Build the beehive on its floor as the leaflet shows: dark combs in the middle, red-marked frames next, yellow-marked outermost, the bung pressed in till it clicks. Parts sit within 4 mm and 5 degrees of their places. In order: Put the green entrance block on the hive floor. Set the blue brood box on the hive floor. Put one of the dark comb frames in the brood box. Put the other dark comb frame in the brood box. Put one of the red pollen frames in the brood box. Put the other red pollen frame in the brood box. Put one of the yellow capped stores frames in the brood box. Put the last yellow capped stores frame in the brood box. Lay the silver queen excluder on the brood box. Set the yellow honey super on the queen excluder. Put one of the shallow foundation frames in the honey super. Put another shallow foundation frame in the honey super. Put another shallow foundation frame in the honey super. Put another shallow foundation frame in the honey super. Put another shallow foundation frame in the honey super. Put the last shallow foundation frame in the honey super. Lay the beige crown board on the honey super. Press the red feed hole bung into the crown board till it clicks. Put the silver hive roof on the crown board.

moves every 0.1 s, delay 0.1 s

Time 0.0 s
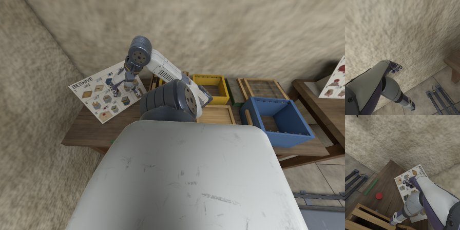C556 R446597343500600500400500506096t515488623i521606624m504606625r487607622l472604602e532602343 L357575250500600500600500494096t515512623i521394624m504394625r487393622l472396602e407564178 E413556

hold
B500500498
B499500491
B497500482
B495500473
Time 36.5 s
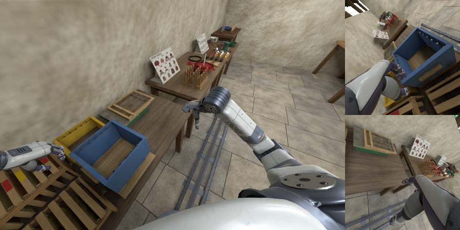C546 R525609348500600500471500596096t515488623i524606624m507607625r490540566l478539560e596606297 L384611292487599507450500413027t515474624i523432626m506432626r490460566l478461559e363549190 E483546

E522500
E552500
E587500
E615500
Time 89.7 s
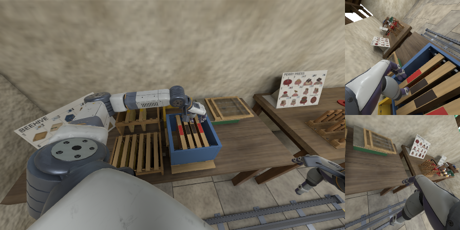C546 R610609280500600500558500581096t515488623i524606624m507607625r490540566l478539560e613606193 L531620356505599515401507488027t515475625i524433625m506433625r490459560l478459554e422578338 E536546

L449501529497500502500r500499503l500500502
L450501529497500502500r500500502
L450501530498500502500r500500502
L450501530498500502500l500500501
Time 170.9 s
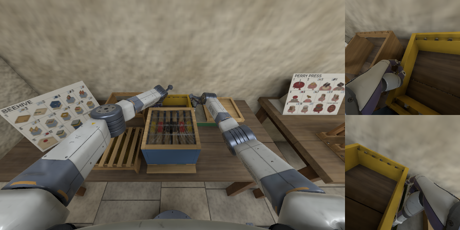C546 R537649415474596509500491600072t512487623i515606623m506543574r490540566l478539560e562594306 L478646401524597496572479434000t533422594i527387620m505460564r490462559l478463555e444575315 E500546

R486498500t505501501 L526499496500504498500i502505502
R485498500t509501501 L526499496i507507503
R485498499500499502500t513501502i506500501 L524498497501505498500i509515507
R484498499t516501502 L522498497501506498500i512519510
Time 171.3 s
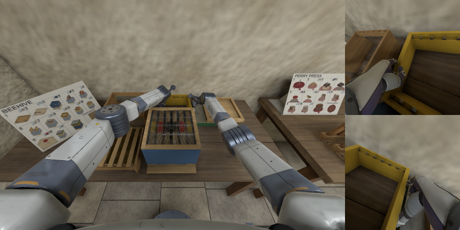C546 R536649415474596508501492600072t505488622i510606623m506543574r490540566l478539560e561594306 L482646400525597495572478434000t533422594i519375613m505460564r490462559l478463555e448575314 E500546

Rt518501502i508499502 Li513523511
Rt521501502i509498502 L519498498i514525512
R484497500t523500502i510497502 L517498499i514529513
R484496500501499502500t525501502i511497502 L516497499i515529513
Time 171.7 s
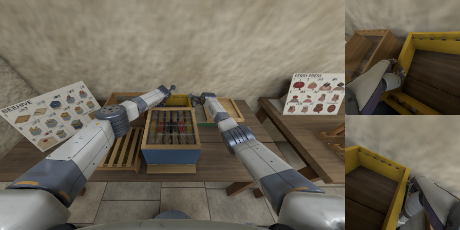C546 R535649415473596508501492600072t504488622i510607622m506543574r490540566l478539560e561594306 L482646400526597496573478435000t533422594i519374613m505460564r490462559l478463555e448575314 E500546

R484494501t527501501i512497502 L516495499i515530512
R483491501t527501501i512496502 L517493499i514532511e501494501
R482487501502499502500t528501501i512495503 L517489499i514530511e499491501
R482480500t528502500i511494503 L518483498i513532510
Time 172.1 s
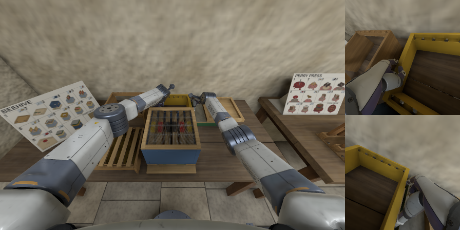C546 R536648415473596508501492600072t509487622i513605623m506543574r490540566l478539560e561594306 L480645400526597496574478436000t533422594i523379616m505460564r490462559l478463555e447574314 E500546

R483471499t529503500i512493503 L518475497i512533510
R483460499501499502500t528504501i511492503e505496501 L518465496i513531509
R482451499t527506501i511492503e506493503 L518455496i513532509
R482443499i511492503 L518448497i513534509
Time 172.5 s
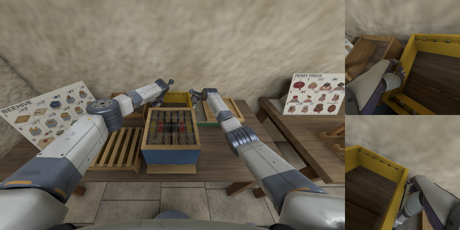C546 R536639415473596509501491600074t513484622i514602624m506543574r490540566l478539560e564594305 L479635401525597496574478436000t533422594i525381617m505460564r490462559l478463555e443570315 E500546

R483440498t525508501i510492502 L518444496i512535509
R483438499t525509501i510491502 L518442496i512536509
R483437499t524510502 L518442496501509499500i511537508
R483437498501498502500t525511502i510491503 L517442497i511537508e499470501
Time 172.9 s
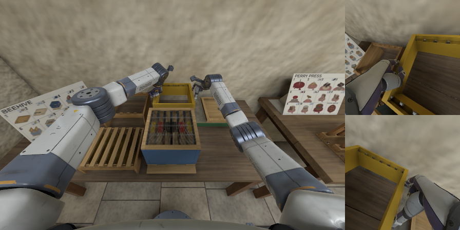C546 R536617415473596509501491600073t515483621i516600625m506543574r490540566l478539560e568590307 L478614401525597496574478436000t533422594i525383618m505460564r490462559l478463555e438560317 E500546

R484438497t524512502 L517443496i511538507e502469500
R484440495t524513502e497476510 L517444494i510538507e503471499
R483444491e499478507 L517447489
R483455478t523512502i508491502 L515458477i510538506
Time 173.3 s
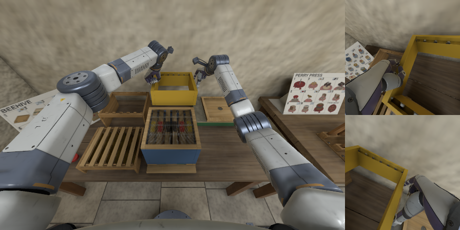C546 R536597415473596509500491600071t515485622i516600625m506543574r490540566l478539560e570581311 L478594401525597496574479436000t533422594i525386619m505460564r490462559l478463555e437548317 E500546

R482471463t523513502i508491502 L513473463
R482485452 L512486452
R482492446500499502500t522513503 L510493445i510537506
R483497442t521512502 L510498442e463500490
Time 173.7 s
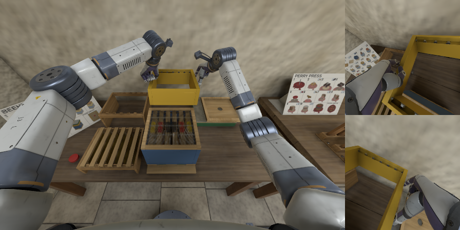C546 R535586403474596509501490600069t514487623i516599625m506543574r490540566l478539560e576585308 L477583389525597497574479436000t533422594i526387620m505460564r490462559l478463555e425543315 E500546

R484497441 L509498441e467498489
R485498442t522511502i507492502 L508498442
R485498442500499502500 L508498442
R485498442t522510502 L507498443e477494489
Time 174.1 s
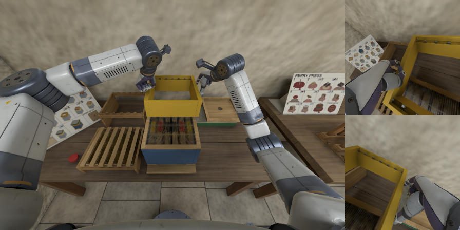C546 R534586381474596510501490600067t513489623i516599625m506543574r490540566l478539560e583596300 L475583367525597497573479435000t533422594i526388621m505460564r490462559l478463555e410543310 E500546

R486498442t523510502 L507499443500508498500i509536505e479486488
R487498442 L506499443e482479487
R487499443i507492502 L506499444e486480488
R488499449t523509502e507508489 L506499449i509535505e489479489
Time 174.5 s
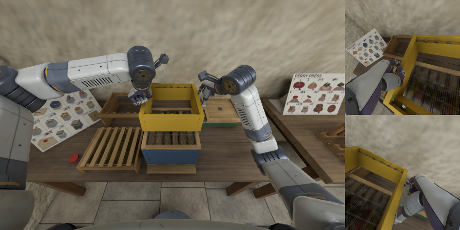C546 R533587358473596510502490600067t513489623i516599625m506543574r490540566l478539560e589603291 L473584345525597497573479435000t533422594i527389621m505460564r490462559l478463555e401539305 E500546

R489500456499499502500e515499491 L506501456e492483491
R489505469t523509501i506492502e519494493 L507504470
R490508482t522509502e517494494 L508508483
R490506492t523509501e508497497 L509506493
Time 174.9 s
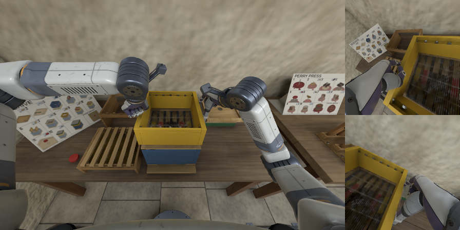C546 R532589341473596509502491600068t514488623i516598626m506543574r490540566l478539560e596604286 L472585328525597497572479434000t533422594i528390621m505460564r490462559l478463555e397533302 E500546

Rt523509501
hold
Rt523509501
hold
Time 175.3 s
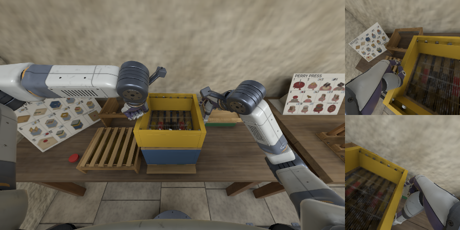C546 R532590340473596509501492600068t515488623i515598626m506543574r490540566l478539560e599603284 L472587327525597496572479434000t533422594i528390621m505460564r490462559l478463555e397534301 E500546

R491498498
L510499498
hold
hold
hold
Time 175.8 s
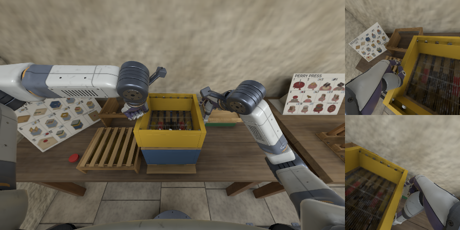C546 R532590340473596508501492600068t515488623i515598626m506543574r490540566l478539560e599603284 L472587327525597496572479434000t533422594i528390621m505460564r490462559l478463555e397534301 E500546

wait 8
Rt523509501
hold
Rt523508500
Rt523507500
Rt523507500
Rt523506500
Rt523505500
Rt523505499
Rt523504499
hold
Ri507495501
Rt520505500
Rt519505500i507496501
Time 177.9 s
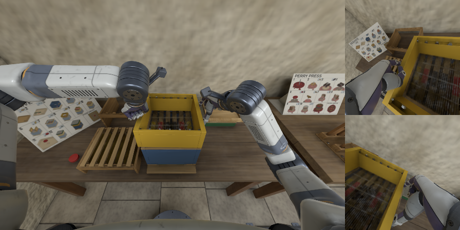C546 R532590340473596509501491600069t516485622i515596626m506543574r490540566l478539560e599603284 L472587327525597496573479435000t533422594i528390621m505460564r490462559l478463555e397534301 E500546

Rt517505501
Rt516505501
Rt515505501
Rt515505501i508495502
Rt514505501
Rt514505501
Rt513504501i509494502 Li508532504
Rt513504501
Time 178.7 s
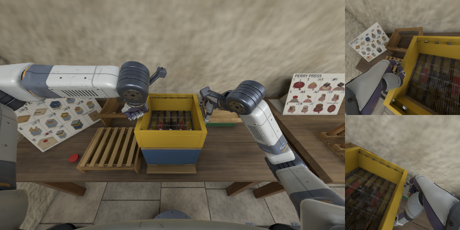C546 R532590340473596509503491600068t511487622i514598626m506543574r490540566l478539560e599603285 L472587327525597496572479434000t533422594i529392622m505460564r490462559l478463555e397534301 E500546

Rt512504501i509494502 Li508531504
Rt511504501
R491498497503498501500t510504501i510494502 L510500497503506498500i508530504
R492499496505498501500t509503501i510494502 L510503496505506497500
R492500495506497501500t509502501 L510504496506506497500i508529504
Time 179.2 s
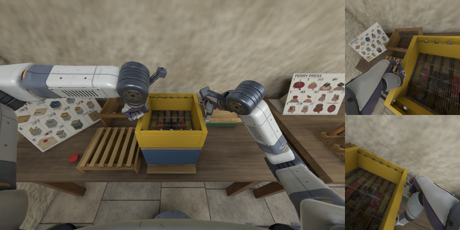C546 R532590340474596510503490599067t509490622i514599626m506543574r490540566l478539560e599603284 L472587327525597496572479434000t533422594i529392622m505460564r490462559l478463555e397534301 E500546

R492500495505497500500t511501501i510494502 L510504497506506497500
R491502496504497500500 L510504498505506498500i508527503
R491504496i511493502 L509504498
R491503496t511501500 L509502499i508526503
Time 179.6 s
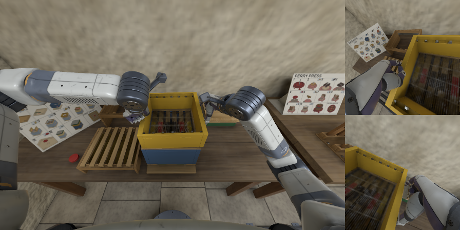C546 R532591340475595516504485599066t507491622i514600625m506543574r490540566l478539560e600604282 L473590326526597502572482433000t533422594i530393622m505460564r490462559l478463555e397536302 E500546

hold
Rt510501500 Li507525503
Rt511502501 Li507524503
Rt509501502
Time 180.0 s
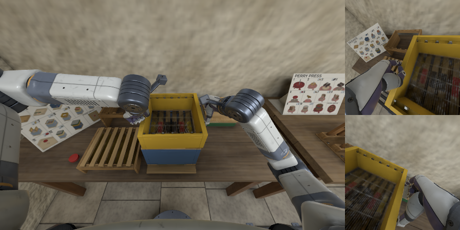C546 R532592340475595516504484599065t507492622i515600625m506543574r490540566l478539560e601605281 L473591326526597503572483433000t533422594i530393622m505460564r490462559l478463555e397536302 E500546

Rt511501502i512492503 Li507523503
Rt512501502i511492503
Ri511491502 Li507522504
Rt512500501i511492502
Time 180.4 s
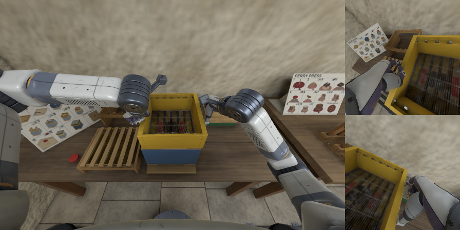C546 R532592340475595516504484599066t507491622i515600625m506543574r490540566l478539560e601605281 L473591326526597503572483433000t533422594i530392622m505460564r490462559l478463555e397536302 E500546

hold
R490498496t512501500i512493502 L507498499501507498500i507523504
R488498495501498502500 L505498500501508498500
R487498494i511493502 L504498500
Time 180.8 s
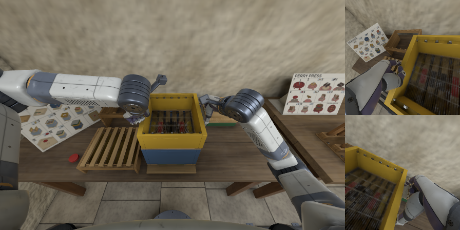C546 R532592340475595516504484599066t509491622i515600625m506543574r490540566l478539560e601605281 L473591326526597502572482433000t533422594i530390621m505460564r490462559l478463555e396537302 E500546

Rt508501501 L505498500502508499500i507524504
R490498496501497501500 L507498499502507499500
Rt510501501i511492502
hold
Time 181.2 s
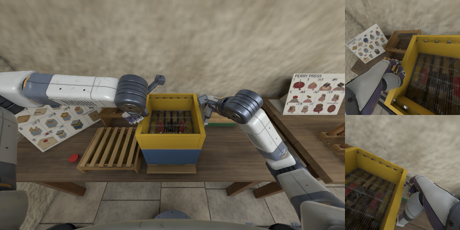C546 R531592339475595517506484599066t508491622i516600625m506543574r490540566l478539560e600605282 L472591326526597502571482431000t533422594i529390621m505460564r490462559l478463555e395537301 E500546

Ri510491502 Li507523504
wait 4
R492498497 L509498499i507524505
R493498497501496501500 L510498499
Rt511500501
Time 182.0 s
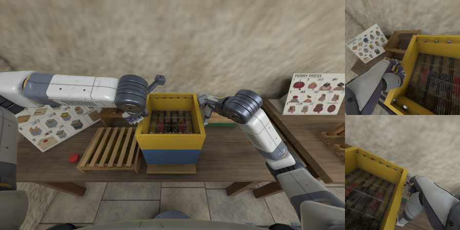C546 R532592339475595517506484599065t509491622i516600625m506543574r490540566l478539560e600605282 L472591326526597502571483431000t533422594i529390621m505460564r490462559l478463555e395537301 E500546

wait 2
Rt511502501
Rt511501500
Ri509492502 Li506525505
Rt510501501
Rt508502501
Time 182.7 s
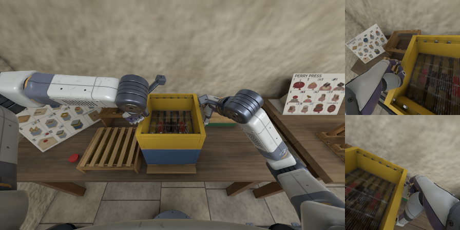C546 R532592339475595517505484599066t509490622i516599625m506543574r490540566l478539560e600605281 L472591326526597502571482431000t533422594i528389621m505460564r490462559l478463555e395537301 E500546

Rt509502501
hold
Rt510502501 Li507526505
R491500497 L508499499
R492502497 L507501499
R494502497501497501500 L503502500501505499500
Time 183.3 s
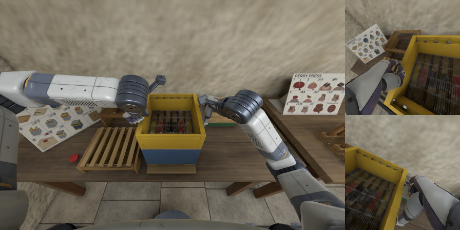C546 R532592339475595516506484599065t509491622i516599625m506543574r490540566l478539560e600605281 L472591326526597502571483431000t533422594i528390621m505460564r490462559l478463555e395537301 E500546

R497503497 L498503501500504499500
R498504499501498500500 L495504501500503499500
R499505499500499500500 L494505501500502499500i505521503
R500506499 L493506502499502500500i502519502
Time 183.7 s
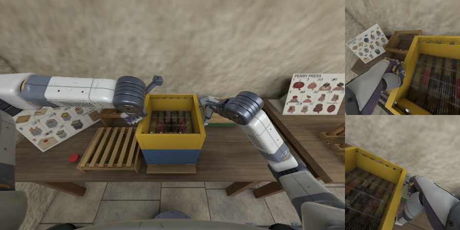C546 R533593340475595517506484598064t513492623i520599625m506543574r490540566l478539560e601606280 L469592328526597503571483432000t533422594i534399624m505460564r490462559l478463555e393538300 E500546

R503505500499500500500i505492502 L492505502499501500500i499517502
R509502500i503494501 L489500501i499507501
R518495499i501496501 L488491499i499501500e489495489
R529484499t500498500i497504499 L492476499i499491499e492486490
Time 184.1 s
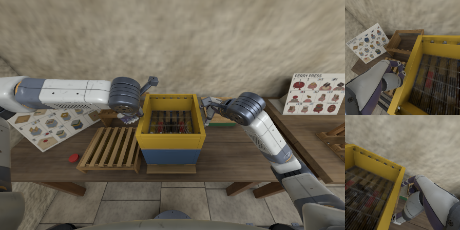C546 R536594339475595516506485599060t518492623i524591627m506543574r490540566l478539560e603606278 L465593328526597503571483432000t533422595i534412626m505460564r490462559l478463555e390539298 E500546

R537475499t497496500i494512497 L498467499i496484497e497482493
R539473500t497496500i494513497 L501469500i496484497
R535476500i494509498 L501478500i496488497
R525481500t499499500 L500489501
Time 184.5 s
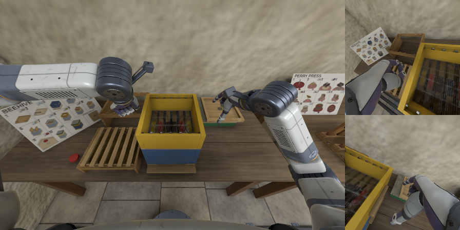C546 R550585340475595517506484599071t516488623i518604624m506543574r490540566l478539560e611600275 L464581328526597503571483432000t533422594i531394623m505460564r490462559l478463555e388533295 E500546

R516488500 L499497500i499497499
R507494500 L499500500
hold
R500500500
